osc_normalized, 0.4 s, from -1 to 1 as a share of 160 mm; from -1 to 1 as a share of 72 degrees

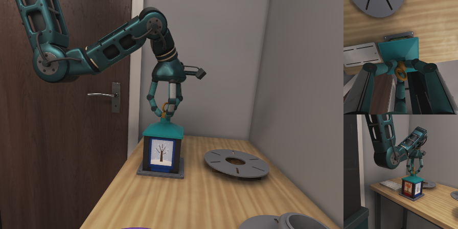R 448 -62 170, -1 0 -100, -86 -51 1, 20, tips 0 -18 151, 16 9 151, -16 9 151. Base. Camera 302 -603 275, 29 94 -19, 96 -28 7

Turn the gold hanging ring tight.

[0.001, 0.000, -0.002, 0.003, 0.002, -0.157, 0.69, 0.000, -0.081, 0.037, 0.101, 0.060, 0.054, -0.100, 0.057, 0.053, 0.000, 0.000, 0.000]
